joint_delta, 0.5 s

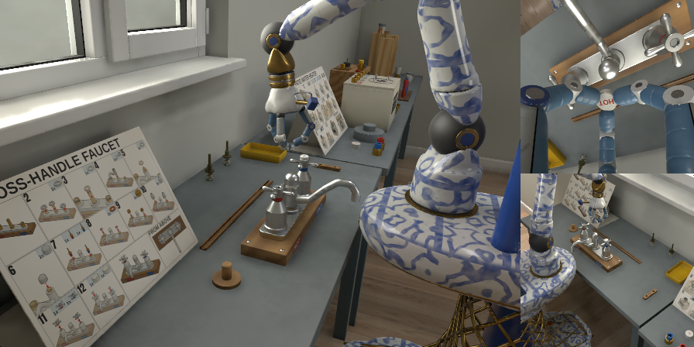R joints -23 15 -16 110 2 66 -26, 418 50 214, -17 -6 -98, 83 53 -17, 17, tips 0 -17 132, 14 8 132, -15 8 132. Torso joints 475. Base. Camera 127 1008 556, 33 -86 -38, -93 -37 5

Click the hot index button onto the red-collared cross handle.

R437567564458510485520485t500506496i492496495m509495494 B500500500
